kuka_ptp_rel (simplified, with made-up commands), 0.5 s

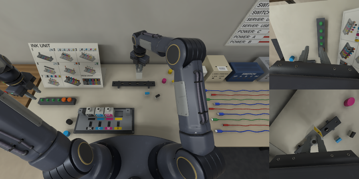R joints -21 62 -5 59 -16 66 64, 600 -30 932, 1 0 -100, -62 -79 0, 19. L joints 23 22 -24 89 -6 56 39, 378 527 974, 0 0 -100, 99 -17 0, 32. Torso joints 541. Base. Head 0 57. Camera 43 2 1544, 54 0 -84, 0 -100 0

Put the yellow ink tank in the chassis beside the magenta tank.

R: PTP_REL {A1 -8.29, A2 -6.07, A3 -4.84, A4 14.44, A5 4.31, A6 -6.71, A7 24.67}
R: GRIP(0.0)
